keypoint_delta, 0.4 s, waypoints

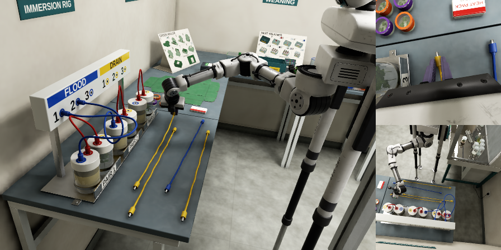R -18 620 1257, 9 82 56, 99 -1 -14, 14. Camera 668, 4 48 88, 100 -8 0

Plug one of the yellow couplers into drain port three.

R489392489479493503450489524
